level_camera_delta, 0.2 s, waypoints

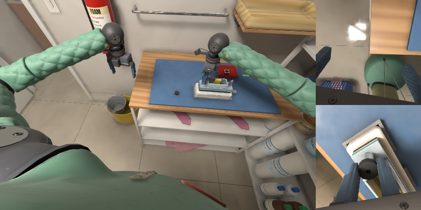R 271 545 568, 0 100 0, 42 0 91, 27. L -184 496 552, 0 100 0, 96 0 -29, 110. Base. Camera 694, 0 82 57, 100 0 0

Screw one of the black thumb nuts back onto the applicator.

R500499500500499500492 L500500500500500500500 B500500499
